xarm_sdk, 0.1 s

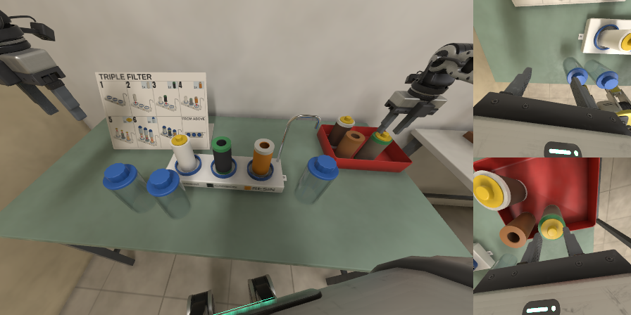R 424 -606 162, 0 0 -100, -29 -96 0, 42. L 518 307 292, 0 0 -100, -47 -89 0, 77. Base. Head -12 48. Camera 117 -16 491, 66 -14 -74, -21 -98 0
right.set_servo_cartesian([424.3, -605.9, 162.1, -179.8, -0.1, -16.7])
right.set_gripper_position(324)
left.set_servo_cartesian([517.8, 307.1, 292.2, -180.0, 0.2, -27.7])
left.set_gripper_position(599)
base.move(0.0, 0.0, 0.0)
head.move(-12.0, 47.9)

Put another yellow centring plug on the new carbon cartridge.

right.set_servo_cartesian([424.3, -605.9, 151.1, -179.8, -0.1, -16.7])
left.set_servo_cartesian([517.8, 307.3, 292.2, -180.0, 0.2, -27.7])
